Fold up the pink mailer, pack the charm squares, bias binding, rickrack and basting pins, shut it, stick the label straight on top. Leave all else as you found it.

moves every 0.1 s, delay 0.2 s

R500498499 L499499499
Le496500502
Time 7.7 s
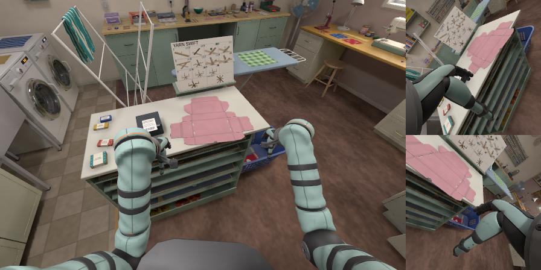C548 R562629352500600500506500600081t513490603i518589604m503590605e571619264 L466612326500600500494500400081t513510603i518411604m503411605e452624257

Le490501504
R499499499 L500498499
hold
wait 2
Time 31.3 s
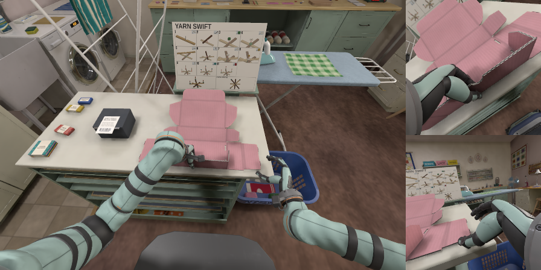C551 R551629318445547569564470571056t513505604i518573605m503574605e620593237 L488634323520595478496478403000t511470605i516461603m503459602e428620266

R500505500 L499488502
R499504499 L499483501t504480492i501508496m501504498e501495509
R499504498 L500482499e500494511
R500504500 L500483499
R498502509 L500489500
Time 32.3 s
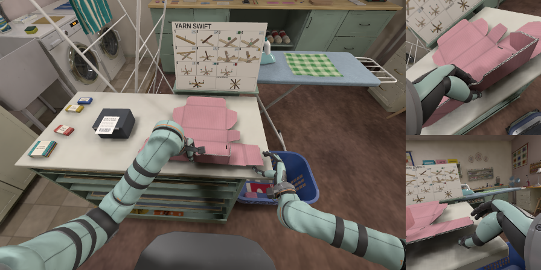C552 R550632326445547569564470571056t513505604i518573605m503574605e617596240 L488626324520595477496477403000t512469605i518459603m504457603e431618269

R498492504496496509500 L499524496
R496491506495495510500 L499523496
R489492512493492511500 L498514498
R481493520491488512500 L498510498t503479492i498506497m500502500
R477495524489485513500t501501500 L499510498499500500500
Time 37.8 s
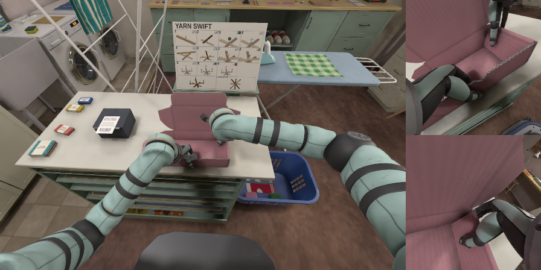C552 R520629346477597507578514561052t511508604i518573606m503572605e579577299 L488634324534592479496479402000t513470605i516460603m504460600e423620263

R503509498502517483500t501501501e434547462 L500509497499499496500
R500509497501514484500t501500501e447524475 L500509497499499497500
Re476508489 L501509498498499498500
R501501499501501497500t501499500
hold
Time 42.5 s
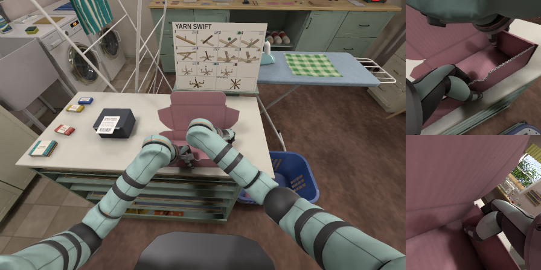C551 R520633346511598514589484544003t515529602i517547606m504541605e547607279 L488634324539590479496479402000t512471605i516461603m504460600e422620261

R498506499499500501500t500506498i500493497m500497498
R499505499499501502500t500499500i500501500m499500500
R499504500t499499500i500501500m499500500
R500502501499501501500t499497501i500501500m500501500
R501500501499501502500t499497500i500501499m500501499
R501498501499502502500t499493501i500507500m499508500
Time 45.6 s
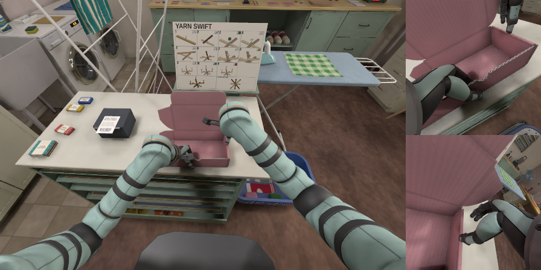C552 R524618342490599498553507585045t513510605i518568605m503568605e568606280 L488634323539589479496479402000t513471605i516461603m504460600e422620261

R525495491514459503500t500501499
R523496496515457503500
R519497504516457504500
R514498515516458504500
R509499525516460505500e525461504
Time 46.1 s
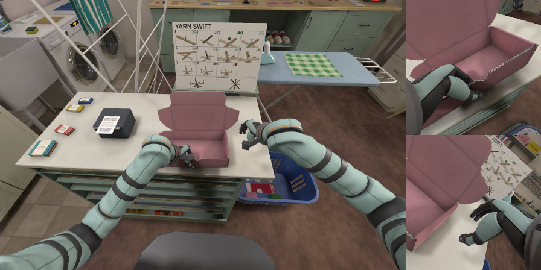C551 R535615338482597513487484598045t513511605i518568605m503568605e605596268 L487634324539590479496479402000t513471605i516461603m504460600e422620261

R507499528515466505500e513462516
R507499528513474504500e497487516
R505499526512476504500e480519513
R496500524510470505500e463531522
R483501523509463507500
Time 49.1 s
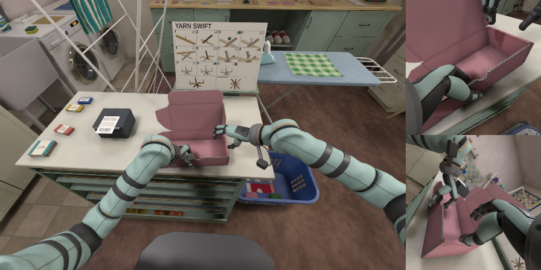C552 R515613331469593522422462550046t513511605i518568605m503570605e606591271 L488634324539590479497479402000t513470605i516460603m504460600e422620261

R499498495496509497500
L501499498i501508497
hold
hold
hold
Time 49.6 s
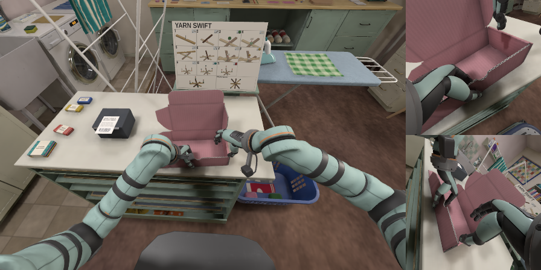C552 R515612325484597516436477574045t513511605i518568605m504569605e602594272 L488634322539589478496478403000t513469605i516458604m504458602e422620260

hold
R500499498
hold
R500499498 Lt503480492i498509495m500502500
hold
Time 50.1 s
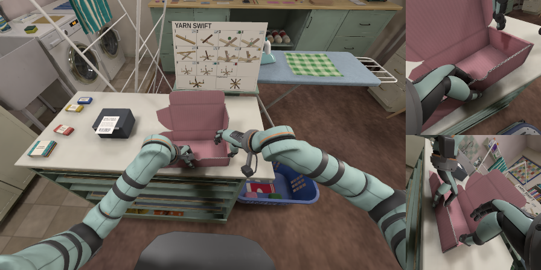C552 R515612325484597516436477573045t513511605i518568605m504569605e602594272 L488634322539589478496478403000t513469605i518458604m504458602e422620260

hold
R498498500497503500500t500503500i500497500m500497500 L500498499t502485494i501507497
R496498500494506499500t500505500i500495500m500495500 L500497500t501495498i501502499m500501500
R495498500494507499500i500495500m500495500 L499496500t500501500i500499500m500499500
R495497500494508499500t500504500i500495500m500495500 L499494499t500501500i500499500m500498500
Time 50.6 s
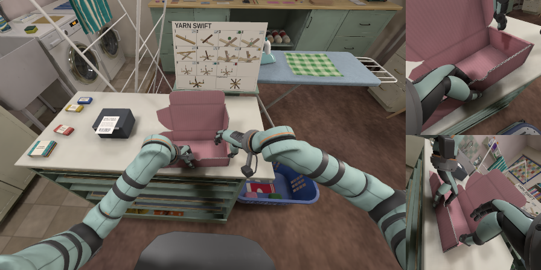C552 R514612325484598514437479575045t513511605i518568605m504568605e601594273 L488633322539589478496478403000t513469605i515459604m504458602e422620260

R495498499492510499500t500501500i500499500m500499500 L499482499t500501500i500498500m500497500
R493500497491511499500t500509498i500494499m500497499 L498468499t501502499i500497500m500497500
R493501497491512498500t500501500i500499500m500498500 L497463500t501505499i500493500m500493501
R492502497491512498500t500505499i500496499m500497499 L494464501500499499500t500510499i501487501m500486502
R492502497492509499500t500498500i500501500m500499500 L476472505502493496500t500514500i501482502m500483503
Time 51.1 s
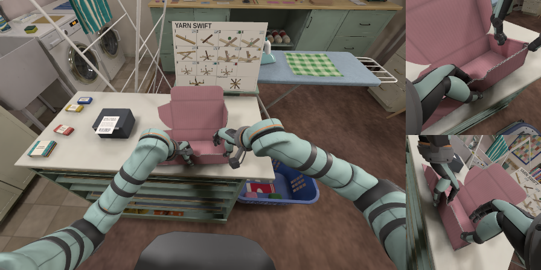C552 R512612324487599503451492587033t513517604i517561605m504562605e595594279 L487626322540589478496478403003t512472605i516456604m504456602e423619264

R492501497494507500500t500499500 L457481511504486494500t500516500i501480501m500482502
R491501496496507500500 L449485513505482492500t500515500i501483500m499482501
R492501496496506500500 L449487514505482491500t500510500i501489500m499489501
R492502497495506500500 L453493518502483488500e487503480
R493502498495507500500 L457501524499485483500m500498500e495504482
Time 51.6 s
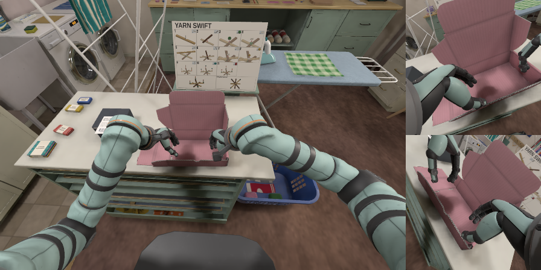C552 R508613323488599491467505594029t513518604i517560605m504560605e588593284 L472612327550586491512482402044t513489604i517432605m504433605e416617263

R493502498496507500500 L464512532496488476500e502505487
R493502498496506500500 L471523536495490471500e510506494
R492502497495506500500 L484532534496493473500e519507498
R493501497495506500500 L496535528498495478500
R497500498 L502523515499497487500
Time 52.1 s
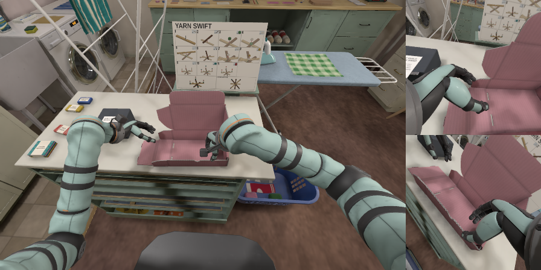C552 R503615322487598484479513597029t513518604i517560605m504560605e582593287 L451615343580560504528469409055t513495604i518427605m503427605e413619256

R500499498
hold
hold
hold
hold
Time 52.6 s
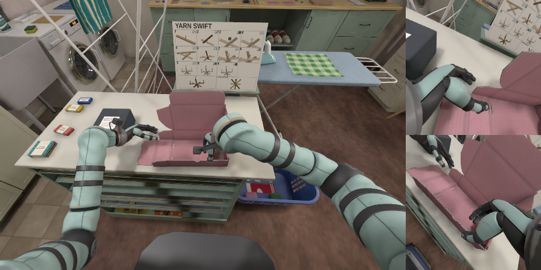C552 R501616321486597480484517597030t513518604i517560605m504560605e580593288 L450625351590542506524461411055t513495604i518427605m504427605e419621256

hold
L501499499
R501498499
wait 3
R498507501499504501500t500504500i500496500m500496500
R497515502498507502500
R497518501498506502500m500496500
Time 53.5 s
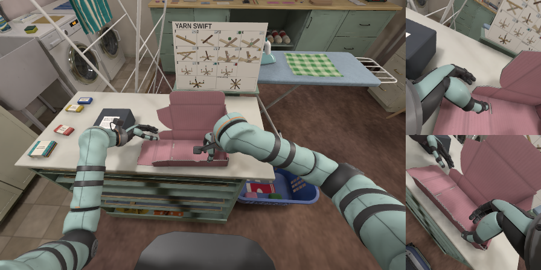C552 R502616321486597480484517597030t513518604i517560605m504560605e580593288 L450625351590542506524461411055t513495604i518427605m504427605e419621256

R498518500498505501500t500503500i500496500m500496500
R499517499499505500500i500496500m500496500
R500517499499505500500t500503500m500496500
R500517499499505501500t500503500i500496500m500496500
R500516499499505501500t500503500i500496500m500496500
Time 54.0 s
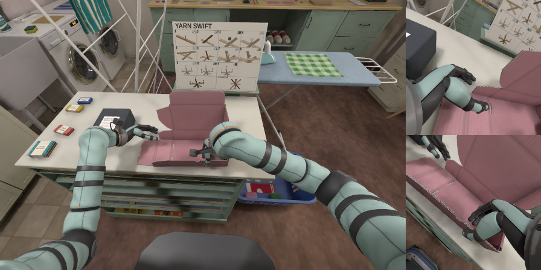C552 R500626322482596478495521598019t513523604i517554605m504554605e578598284 L450625351590542506524461411055t513495604i518427605m504427605e419621256

R500509499t500503500i500496500m500495500
R500502499t499503500i500496500m500495500
R500502499t499503500i500496500m500495500
R501504499t500503500i500496500m500495500
R501505499t500504500i500495500m500496500
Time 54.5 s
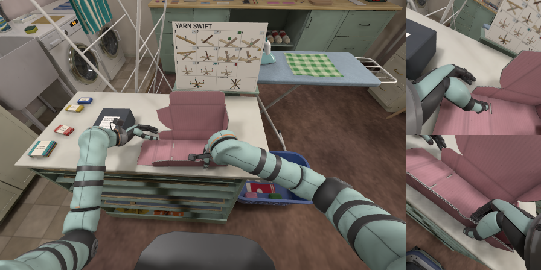C552 R499633322479595478500522597009t513527604i517549605m504548605e577601282 L450625351590542506524461411055t513495604i518427605m504427605e419621256

R501507498t500499500i500495500m500502501
R501510498t500504499i500499499m500501501
R501512497t501511497i500496498m500499500
Rt502518493i499493495m500498499
R501510497t502519493i499493496m500498500
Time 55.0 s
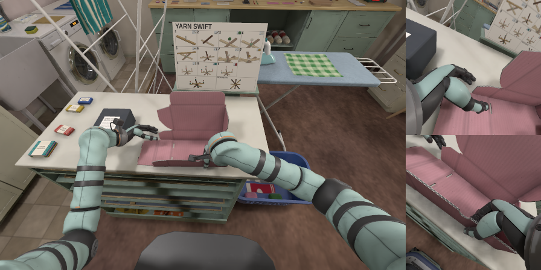C552 R499634323479596479500521598002t513527604i517542605m504542603e577602282 L450625351590542506524462411055t513495604i518427605m504427605e420621257

hold
hold
L510499499
L519500496
L520500493
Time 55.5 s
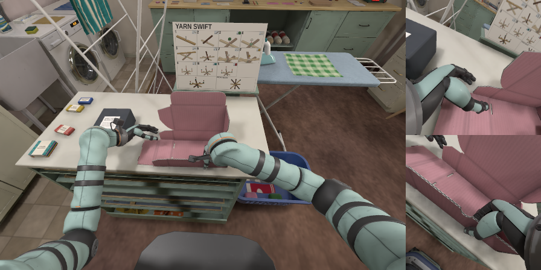C551 R499635323479596479500521598000t513528604i516539602m504539601e577602282 L450625351590542506524462411055t513495604i518427605m504427605e420621257

L517499490500501500500e502503492
L512498485e493502487
L508498481e493503483
L509498481500499500500
L513498483500498500500m500502500
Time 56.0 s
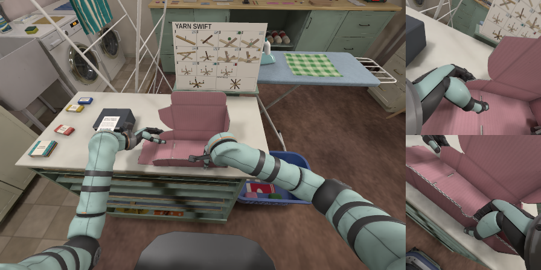C552 R499635323479596479500521598000t513528604i516539602m504539601e577602282 L459625346590542506524462411056t513495604i518427605m504426605e421622253

L518498487499496500500e505503487
L521498492498494499500m500501500e502502491
L522498498499495499500e501501497
L522499502500496500500i500502500e501500502
L520500507501493500500e505500504
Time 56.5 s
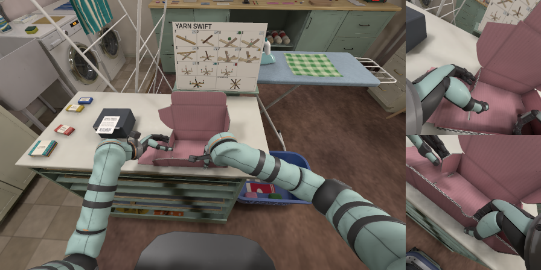C552 R499635323479596479500521598000t513528604i516539602m504539601e577602282 L466624339590542512530461413056t513495604i518425605m504427605e423624245

L519501512502489501500i500502500e511501503
L518502514504486501500e518503502
L514501512504486501500i501501500e518503499
L499499498502490501500e496500494
L483497485499496502500
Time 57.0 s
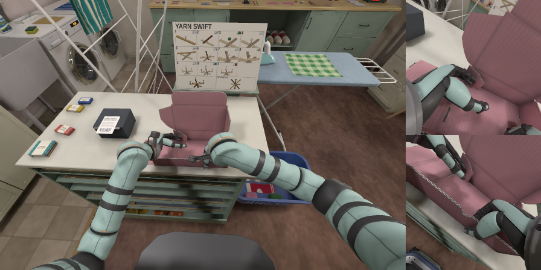C552 R499635323480596479500521598000t513528604i516539602m504539601e577602282 L477625343586542528545464418055t513495604i517428605m504427605e428625246

L471497486495498503500i500498500e477497492
L466496494494498505500i500498500
L467498497505503510500
L471500496519509514500
L473501494525511516500
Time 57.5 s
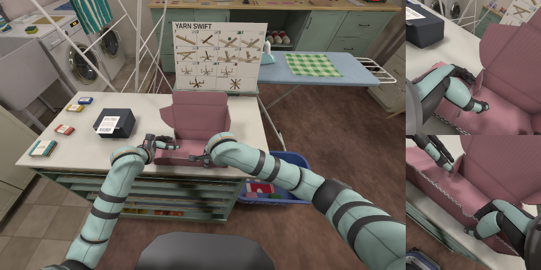C552 R500635323480596479500521598000t513528604i516539602m504539601e577602282 L467624340580548536555464425055t513495604i518428605m504427605e420624243

L474501493526512516500
L474501493526512515500
L476500491525511515500
L482498482521510515500
L490497474516508513500
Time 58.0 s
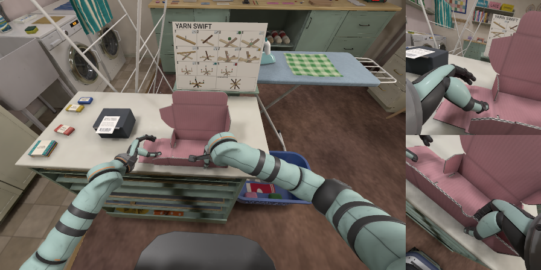C552 R500635323480596479500521598000t513528604i516539602m504539601e577602282 L452625337573554543542515410055t513495604i518427605m504427605e400616231

L502497474511505510500
L512497481506503507500
L518498496502501504500
L519499510
L516499519500501500500
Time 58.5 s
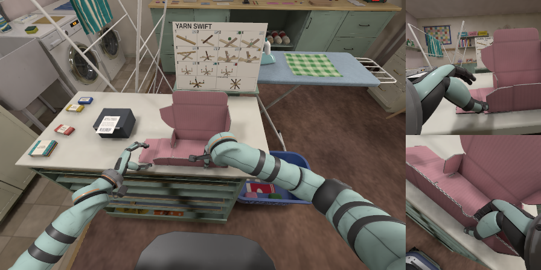C551 R500635323480596479500521598000t513528604i516539602m504539601e577602282 L449624326566557549523546414055t513495604i518427605m504427605e393610219

L513499522501503500500
L515498520502509501500
L519498517503516501500
L522498513503522502500t501499500
L524498509504525502500t502499500
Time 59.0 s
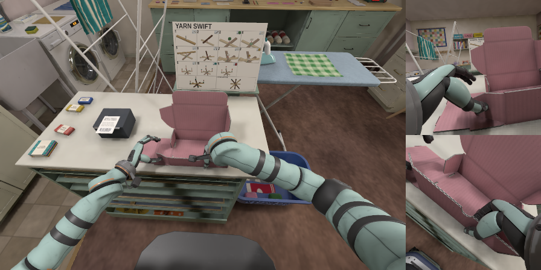C552 R500635323480596479500521598000t513528604i516539602m504539601e577602282 L457624334568557546517549414055t512495604i518427605m504427605e395613231

L523498504503526501500
L523498499502527501500
L520498493502525501500t503499500
L518498488501523501500e502468539
L517499483500521500500e505477530
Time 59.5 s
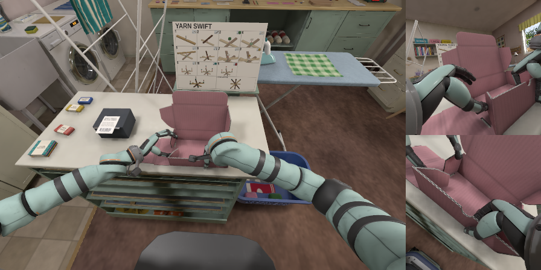C552 R500635323480596479500521598000t513528604i516539602m504539601e577602282 L471624336581557514476554420055t512495604i518427605m504427605e380590264

L512499484499515500500t502500501e504484520
L495498500499496500500t503501501e496501493
L478497515498477500500e490520465
R500508499 L466498515496469500500t503502500e490534444
L461499507494469499500
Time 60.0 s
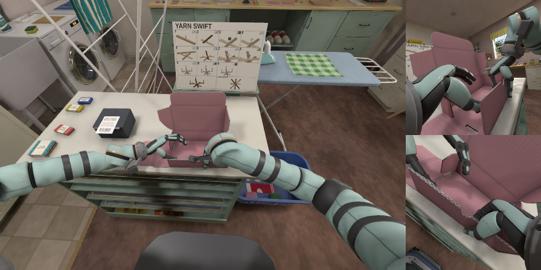C552 R499635323480596479500521598000t513527604i516538602m504538600e577602282 L475623331582557495457555429053t512493605i518427605m504427605e381581275

L456500499495475499500t500501499
L454500493496482499500t498500499
L459501488497485497500t498500500
L464504485496483494500
L470507483495477491500
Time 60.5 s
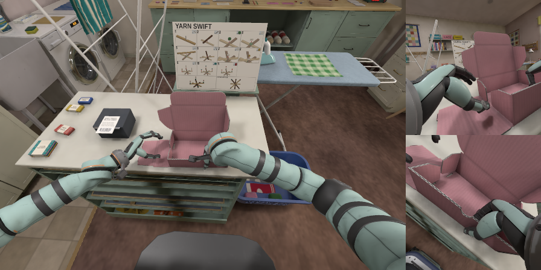C551 R499635323480596479500521598000t513528604i516538602m504538601e577602282 L454623335577557527495548413055t515495604i518427605m504427605e376593247

L475509482494471489500
L477510481493468489500
L478510482493469489500
L484507489495480493500
hold
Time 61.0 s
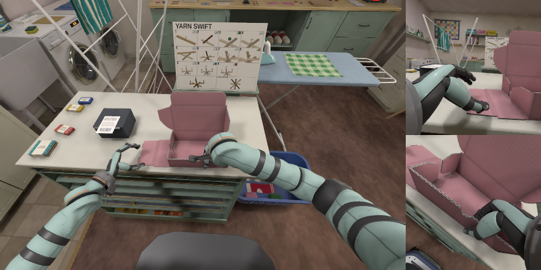C551 R500635323480596479500521598000t513528604i516538602m504539601e577602282 L439626326569548555541537416055t513495605i518427605m504427605e397611214

L497502500499497500500
hold
hold
hold
hold
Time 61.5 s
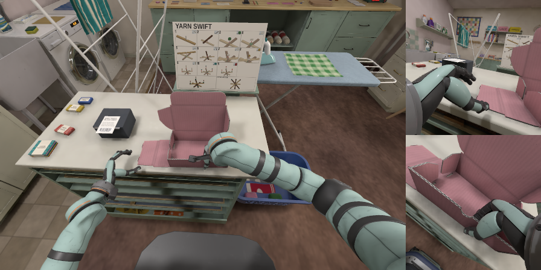C551 R499635323480596479500521598000t513528604i516538602m504539601e577602282 L434628324561547564558530424055t513495605i518427605m504427605e411616206

L499500502
hold
L500500502
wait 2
R500501500 L500502501
R500494501 L500504500
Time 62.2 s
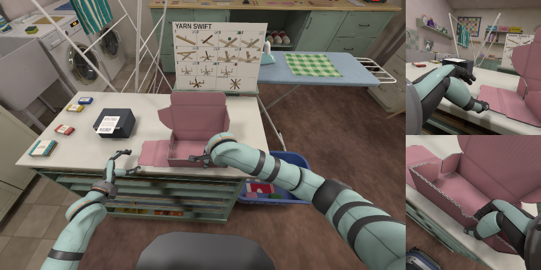C551 R499635323480596479500521598000t513528604i516538602m504539601e577602282 L434628324560547565558530424055t513495605i518427605m504427605e411616206

R500488502 L500505500
R501482501t502516494i500493497m500497499 L500505499
R501481499 L500504498
R501482499 L501504499
R501489500t501509497i501495498m500498500 L503502508
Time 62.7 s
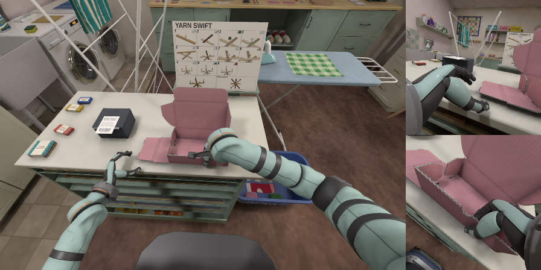C552 R499630323480595478500522598000t513530604i516541603m504541603e577600283 L434631323560547564558530424055t513495605i518427605m504427605e412616204

R500496500m500498499 L506500517
L507499521
R501501499 L506498520
R501509498t500511497i499493497m500496499 L504495514498502496500
R500519497 L503493507495503492500
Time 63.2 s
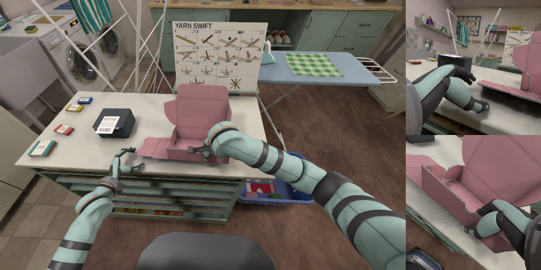C552 R499626323479595478500522597000t513530604i517541604m504541603e576599285 L436633330561547564558530424055t513495605i518427605m504427605e413619211

R500524496 L502491504495504491500
R501523496 L503491505495505491500
R501514497t501513496m501496498 L511493510493508490500
Rt502517494m500500501 L519494516490511489500
Rt502519493 L522494519489513489500
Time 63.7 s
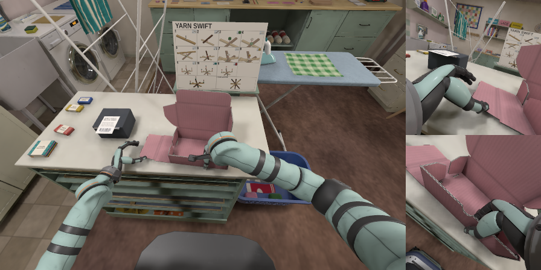C552 R499634323479596479500521598000t513529605i516540603m503539602e577602282 L438629335570543557556517419055t513495605i518427605m504427605e406618219

Rt502519492i501494497m500499500 L523495519490515490500
R501509498 L525496516489517492500
Ri500494497 L527497512489519494500
L528499509489521497500
L524500507489521499500
